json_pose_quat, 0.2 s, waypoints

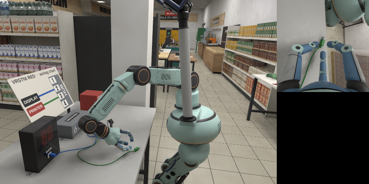R 148 429 50, -47 -65 -60, -88 26 41, 27, tips 0 -21 147, 18 11 147, -19 11 147. Base. Camera -285 1218 599, 42 -86 -29, -90 -44 2
{"arm": {"position": [0.148, 0.429, 0.050], "rotation": [0.438, 0.601, -0.662, 0.092], "gripper": 0.027, "thumb": [0.000, -0.021, 0.147], "index": [0.018, 0.011, 0.147], "middle": [-0.019, 0.011, 0.147]}, "base": [0.000, 0.000, 0.000]}

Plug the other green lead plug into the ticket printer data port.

{"arm": {"position": [0.137, 0.422, 0.047], "rotation": [0.438, 0.607, -0.657, 0.096], "thumb": [0.000, -0.021, 0.146], "index": [0.018, 0.011, 0.146]}}
